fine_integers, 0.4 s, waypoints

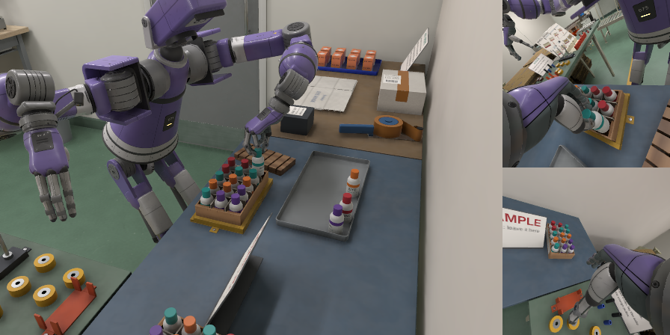R 330 -540 274, 0 0 -100, 86 -50 0, 96, tips 15 -12 123, 21 106 124, 4 106 125, -13 107 122. L 403 19 140, 1 -2 -100, 50 87 -1, 16, tips 15 -31 124, 23 -62 125, 6 -63 125, -10 -43 56. Base. Camera 1017 -839 741, -51 68 -53, 81 59 -2
32995,-53960,27371,27190,15655,-40,9600,1496,-1203,12307,2110,10564,12424,395,10633,12533,-1254,10668,12163,40279,1926,13993,8077,30211,-261,1642,1544,-3134,12440,2333,-6240,12495,626,-6313,12537,-983,-4271,5588,0,0,0

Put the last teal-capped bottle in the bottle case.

33002,-53979,27355,27192,15655,-43,9600,1492,-1200,12307,2112,10562,12425,393,10631,12533,-1256,10666,12164,40252,1873,9999,8079,30211,-254,165,1544,-4534,12040,2232,-5573,12321,626,-5413,12237,-981,-4274,5580,4,-15,0
